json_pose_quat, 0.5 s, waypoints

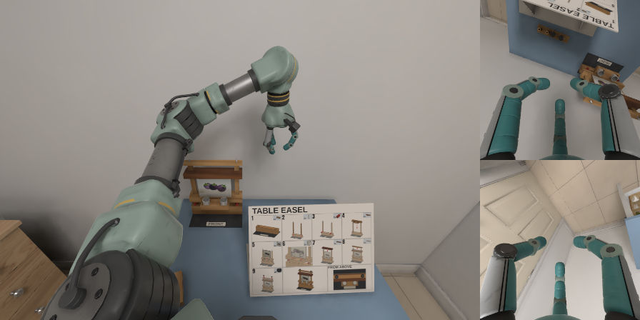R 474 -409 397, 43 -23 -87, 31 95 -10, 51, tips 0 -33 146, 29 16 147, -29 17 146. L 531 377 432, 19 4 -98, -98 -10 -20, 38, tips 0 27 147, 23 -13 146, -23 -13 146. Base. Head 48 31. Camera 86 67 695, 57 64 -51, 74 -67 0
{"right": {"position": [0.474, -0.409, 0.397], "rotation": [0.235, 0.139, 0.958, -0.087], "gripper": 0.051, "thumb": [0.000, -0.033, 0.146], "index": [0.029, 0.016, 0.147], "middle": [-0.029, 0.017, 0.146]}, "left": {"position": [0.531, 0.377, 0.432], "rotation": [0.081, -0.738, 0.667, -0.058], "gripper": 0.038, "thumb": [0.000, 0.027, 0.147], "index": [0.023, -0.013, 0.146], "middle": [-0.023, -0.013, 0.146]}, "base": [0.000, 0.000, 0.000], "head": [0.837, 0.537]}

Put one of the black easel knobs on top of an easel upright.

{"right": {"position": [0.475, -0.408, 0.397], "gripper": 0.050, "index": [0.029, 0.016, 0.146]}, "left": {"position": [0.549, 0.365, 0.299], "rotation": [0.031, -0.905, 0.425, -0.018], "gripper": 0.039, "thumb": [0.000, 0.028, 0.147], "index": [0.023, -0.014, 0.146], "middle": [-0.023, -0.014, 0.146]}, "head": [0.834, 0.537]}
